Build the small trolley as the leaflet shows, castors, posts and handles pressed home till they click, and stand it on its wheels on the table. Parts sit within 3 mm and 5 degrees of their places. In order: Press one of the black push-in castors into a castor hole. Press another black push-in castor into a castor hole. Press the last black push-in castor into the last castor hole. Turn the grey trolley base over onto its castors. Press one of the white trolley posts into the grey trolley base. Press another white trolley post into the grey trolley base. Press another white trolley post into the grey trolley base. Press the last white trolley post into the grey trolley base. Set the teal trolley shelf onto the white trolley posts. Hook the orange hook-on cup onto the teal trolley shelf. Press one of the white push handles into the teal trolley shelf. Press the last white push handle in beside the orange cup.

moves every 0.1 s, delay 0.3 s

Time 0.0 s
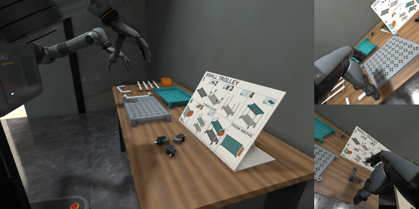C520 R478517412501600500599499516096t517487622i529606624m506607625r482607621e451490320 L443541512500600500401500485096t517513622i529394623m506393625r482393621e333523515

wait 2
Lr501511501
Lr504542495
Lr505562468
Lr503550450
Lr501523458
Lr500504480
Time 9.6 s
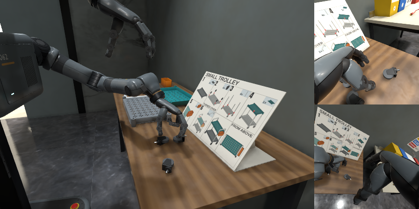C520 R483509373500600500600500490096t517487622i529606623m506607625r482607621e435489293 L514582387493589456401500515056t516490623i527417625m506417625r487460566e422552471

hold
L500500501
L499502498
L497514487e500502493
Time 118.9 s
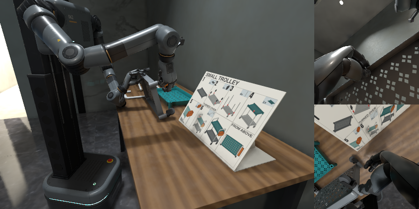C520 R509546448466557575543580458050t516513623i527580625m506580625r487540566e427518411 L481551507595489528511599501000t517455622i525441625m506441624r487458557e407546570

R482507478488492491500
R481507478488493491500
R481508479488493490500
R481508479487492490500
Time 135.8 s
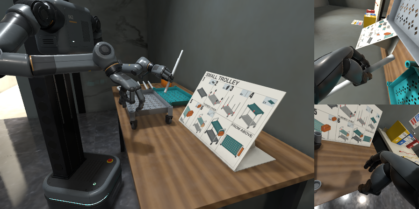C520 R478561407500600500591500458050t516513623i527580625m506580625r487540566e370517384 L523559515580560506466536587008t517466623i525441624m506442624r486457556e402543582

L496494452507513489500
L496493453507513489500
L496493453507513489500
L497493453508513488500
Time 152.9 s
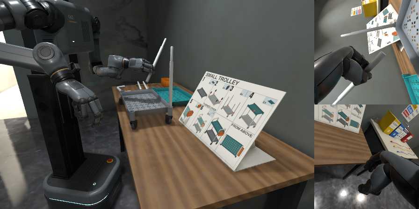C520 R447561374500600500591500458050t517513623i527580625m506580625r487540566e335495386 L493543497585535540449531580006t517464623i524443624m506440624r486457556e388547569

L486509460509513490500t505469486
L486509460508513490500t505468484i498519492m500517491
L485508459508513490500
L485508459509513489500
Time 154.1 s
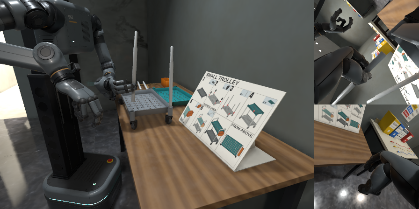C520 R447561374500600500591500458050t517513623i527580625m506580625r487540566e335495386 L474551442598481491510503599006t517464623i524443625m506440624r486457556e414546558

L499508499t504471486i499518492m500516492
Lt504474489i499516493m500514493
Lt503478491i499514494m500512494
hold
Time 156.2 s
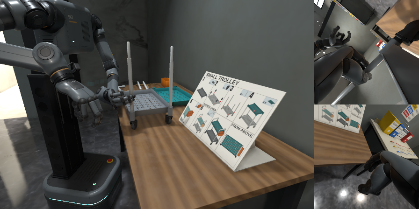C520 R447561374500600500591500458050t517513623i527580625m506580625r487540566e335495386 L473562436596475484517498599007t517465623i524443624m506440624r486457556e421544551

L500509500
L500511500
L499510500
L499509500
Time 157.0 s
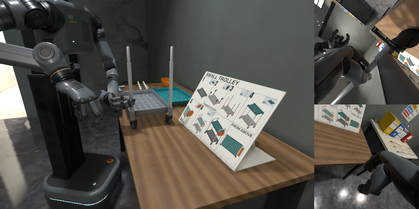C520 R447561374500600500591500458050t517513623i527580625m506580625r487540566e335495386 L473566435595475484517499599007t516466623i524443624m506440624r486457556e422544549

L498511501t506475488i499516493
Lt505477488
Lm500508497
Lt505476487i499516493m500509496
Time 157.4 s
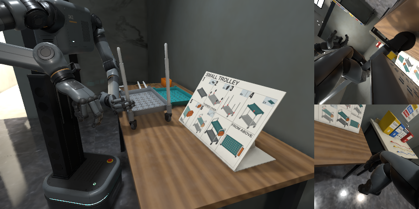C520 R447561374500600500591500458050t517513623i527580625m506580625r487540566e335495386 L474569435595475484516499599000t516455620i524447623m506448620r486457556e422543548

Li499517493
Lt505475487m500509495
L498506501
L498508501i499518492m500509495
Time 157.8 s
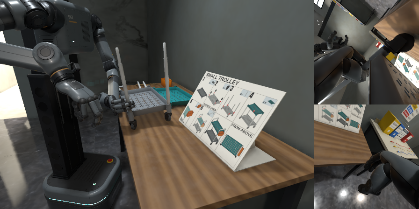C520 R447561374500600500591500458050t517513623i527580625m506580625r487540566e335495386 L474570435596475484516499599000t516455620i524447623m506449621r486457556e422543547

L498510502
L499511502t506474486m500510495
hold
hold
hold
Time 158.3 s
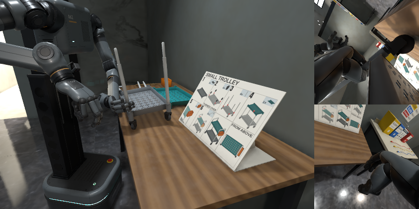C520 R447561374500600500591500458050t517513623i527580625m506580625r487540566e335495386 L473571435595475484517499599000t515454620i524447624m506449621r486457556e422543547

L499501501
L500498501
L500496501t506474485
L499494501
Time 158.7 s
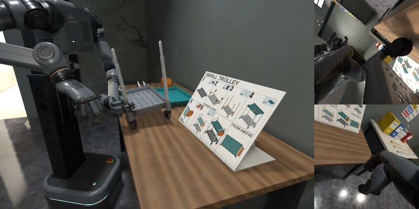C520 R447561374500600500591500458050t517513623i527580625m506580625r487540566e335495386 L473572435595475484517499599000t516454620i524447624m506449621r486457556e422543546

hold
L500497500
hold
hold
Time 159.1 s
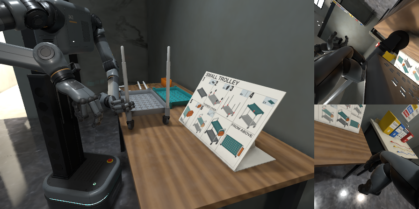C520 R447561374500600500591500458050t517513623i527580625m506580625r487540566e335495386 L473570435596476483517498599000t516454620i524447624m506449621r486457556e422543548

L500498501t505474485
L500496501
hold
hold
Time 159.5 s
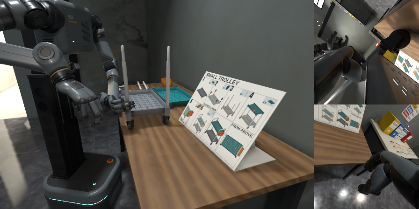C520 R447561374500600500591500458050t517513623i527580625m506580625r487540566e335495386 L473570435596475483517498599000t516454620i524447624m506449621r486457556e422543548

hold
hold
L500505500
L500509500
L500509500
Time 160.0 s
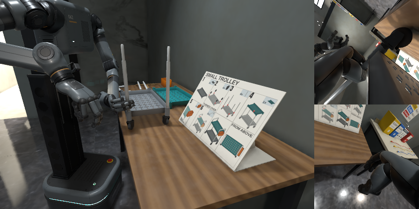C520 R447561374500600500591500458050t517513623i527580625m506580625r487540566e335495386 L473569435596475484517498599000t516454620i524447624m506449621r486457556e422543548

L500506501i499517493
L500507501
L500509500
L500510501t505473485m500510494
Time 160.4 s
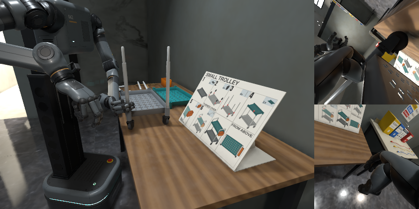C520 R447561374500600500591500458050t517513623i527580625m506580625r487540566e335495386 L473571435595475484516499599000t516454620i524447624m506449621r486457556e422543547

L499510501
L498511501
L498510501m500511494
hold
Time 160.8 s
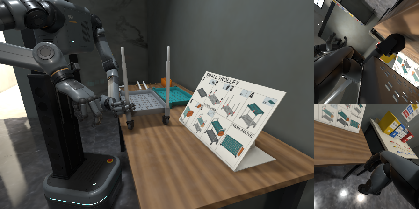C520 R447561374500600500591500458050t517513623i527580625m506580625r487540566e335495386 L474572435595475484516499599000t515454620i524447624m506449621r486457556e422543546

Lt506474486i499518491
hold
hold
L499511502
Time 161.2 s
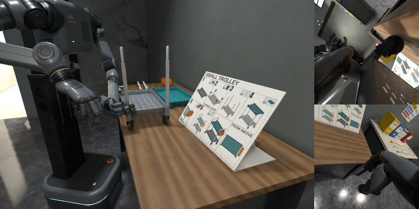C520 R446561374500600500591500458050t517513623i527580625m506580625r487540566e335495386 L474574435596476484516499599000t515454620i524448624m506449622r486457556e422543545

L499513502
hold
hold
hold
L500509503
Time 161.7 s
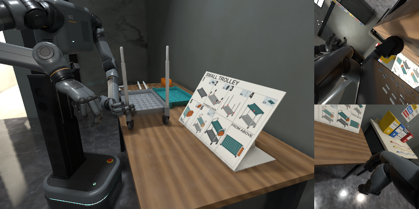C520 R446561375500600500591500458050t517513623i527580625m506580625r487540566e335495386 L473574435596476484516499599000t515454620i524448624m506449622r486457556e422543545

L500505503
L500502502
L499499502
L498496501
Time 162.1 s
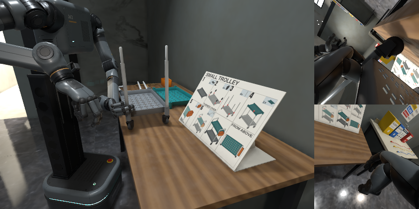C520 R446561374500600500591500458050t517513623i527580625m506580625r487540566e335495386 L473574435596477484517499599000t515454620i524448624m506449622r486457556e422543545

L498494501
Lt505477488i499517493m500509495
Lt505476487i499517492m500510495
Lt505475486i498519491m500511494
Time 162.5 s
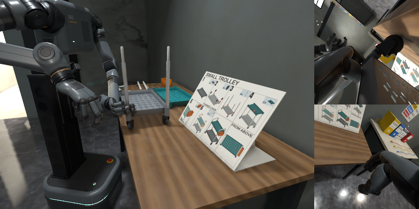C520 R447561374500600500591500458050t517513623i527580625m506580625r487540566e335495386 L474573435596476484516498599000t516454620i524448624m506449622r486457556e422543546

hold
L500499500t505474486
L500497500
L500496500
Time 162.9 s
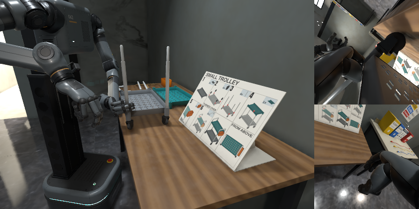C520 R447561374500600500591500458050t517513623i527580625m506580625r487540566e335495386 L473572435596475484517498599000t516454620i524448624m506450622r486457556e422543547

hold
L500499501
hold
hold
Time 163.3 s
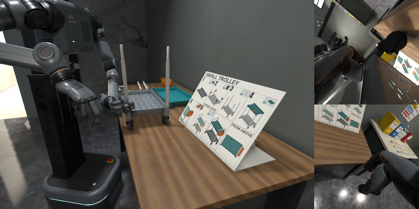C520 R447561374500600500591500458050t517513623i527580625m506580625r487540566e335495386 L473571435595475483517498599000t516454620i524448624m506450622r486457556e422543547

L500505501
L500509501
L500510500
L500508500
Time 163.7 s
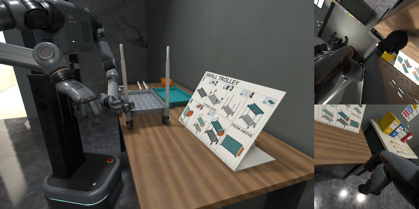C520 R447561374500600500591500458050t517513623i527580625m506580625r487540566e335495386 L473571435596475484517498599000t516454620i524448624m506450622r486457556e422543547

L500508501
L500511501
L500513501
L500515501t506473485
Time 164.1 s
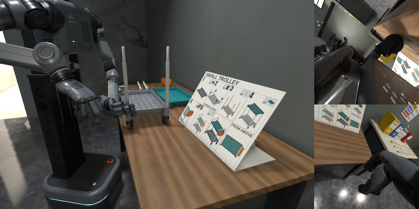C520 R447561374500600500591500458050t517513623i527580625m506580625r487540566e335495386 L473573435595475484516499599000t515454620i524448624m506450622r486457556e422543545

L500517502
L501519503
L501519503
L502519504
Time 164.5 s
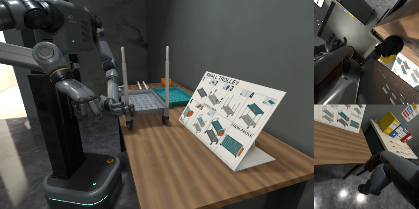C520 R446561375500600500591500458050t517513623i527580625m506580625r487540566e335495386 L473574435596476484516499599000t515454620i524448624m506449622r486457556e422543544

hold
hold
L502514504
L502510504
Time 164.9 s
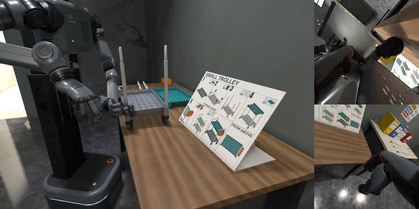C520 R446561375500600500591499458050t517513623i527580625m506580625r487540566e335495386 L473574434596477484517500599000t514454620i524448624m506449622r486457556e422543544

L502506504
L501502503
L500498503
L500495503
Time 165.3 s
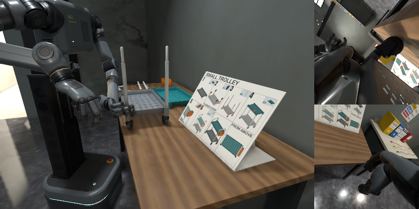C520 R446561374500600500591500458050t517513623i527580625m506580625r487540566e335495386 L473574435596478484516499599000t515454620i524448624m506449622r486457556e422543545

L500495502
hold
hold
hold
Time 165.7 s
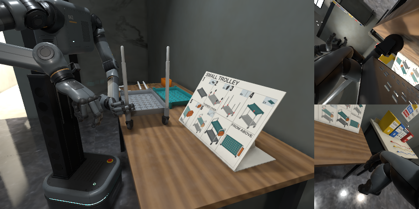C520 R447561374500600500591500458050t517513623i527580625m506580625r487540566e335495386 L473573435596476484516498599000t516453620i524448624m506449622r486457556e422543547

L500498500
L500496500
hold
hold
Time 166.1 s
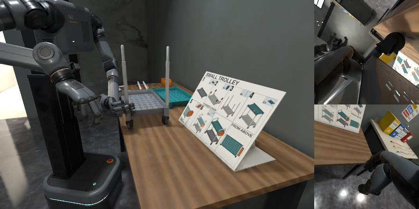C520 R447561374500600500591500458050t517513623i527580625m506580625r487540566e335495386 L473572435596475484517498599000t516453620i524448624m506449622r486457556e422543547

hold
L500503501
L500506501t504480490i499515494m500509495
L500505501t501493497i500505498m500503498
